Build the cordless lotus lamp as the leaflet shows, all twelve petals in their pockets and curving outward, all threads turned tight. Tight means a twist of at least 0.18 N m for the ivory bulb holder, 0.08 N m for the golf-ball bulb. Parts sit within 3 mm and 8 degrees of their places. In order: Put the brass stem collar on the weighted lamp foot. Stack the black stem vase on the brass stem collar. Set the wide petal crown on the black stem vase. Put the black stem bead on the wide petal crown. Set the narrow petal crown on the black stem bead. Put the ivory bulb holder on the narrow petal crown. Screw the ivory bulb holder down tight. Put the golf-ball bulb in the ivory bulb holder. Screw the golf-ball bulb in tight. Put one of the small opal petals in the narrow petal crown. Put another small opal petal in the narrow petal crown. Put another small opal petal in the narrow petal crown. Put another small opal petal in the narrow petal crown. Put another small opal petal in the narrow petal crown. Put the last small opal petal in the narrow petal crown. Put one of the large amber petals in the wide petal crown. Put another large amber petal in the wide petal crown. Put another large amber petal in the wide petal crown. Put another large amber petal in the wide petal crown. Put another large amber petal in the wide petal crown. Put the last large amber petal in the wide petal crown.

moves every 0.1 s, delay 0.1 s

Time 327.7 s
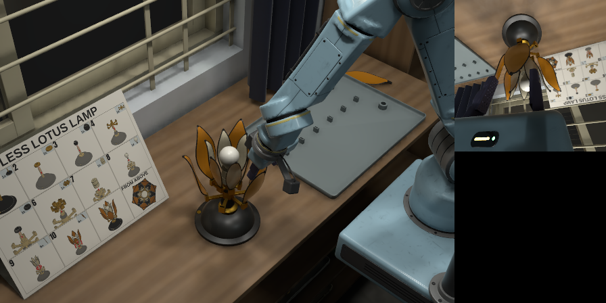C543 R517725477475595519428495430057e575609467

R500496500
R500492500
R501488500
R500486500
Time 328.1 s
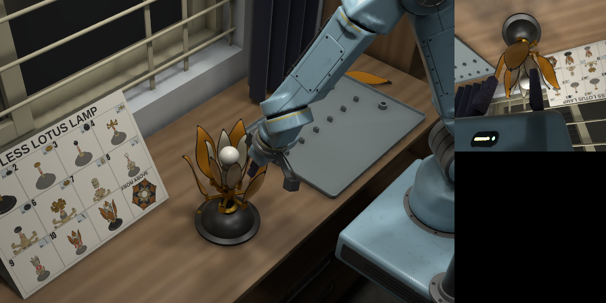C543 R517723477475595519428495430057e576608468

R500488500
R500491500
R500495500
R500498500
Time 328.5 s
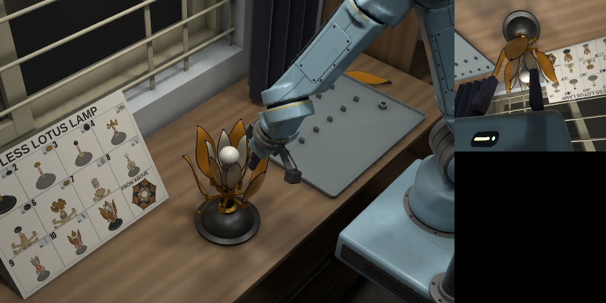C543 R517718477475595519428495430057e581606470

hold
hold
B500497500
B500489500
B500478500
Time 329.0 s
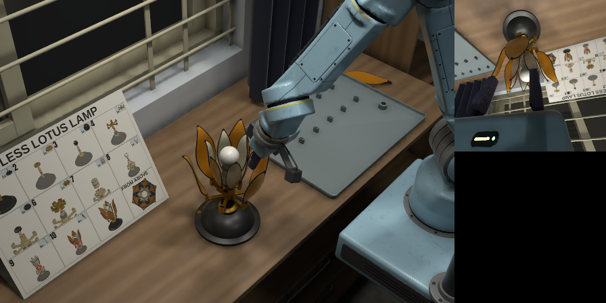C543 R517718477475595519428495430057e581606470

B499467500
B499457499
B500450499
B500444500
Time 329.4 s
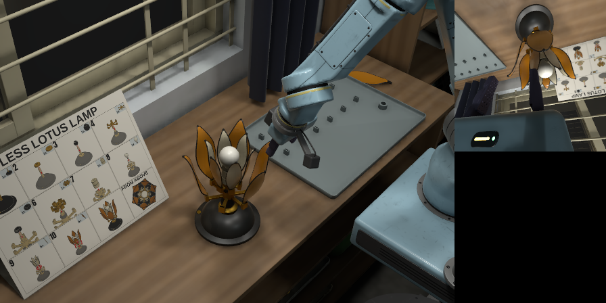C543 R528718489475595519428495431057e591606480

B499441500
B499438499
B500438499
B500440500
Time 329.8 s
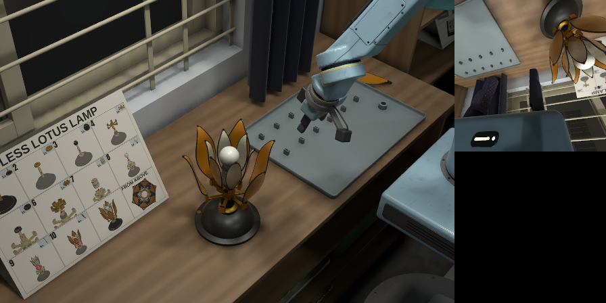C543 R546718509475595519428495431057e608606499

B499445500
B499452500
B500459500
B500468499
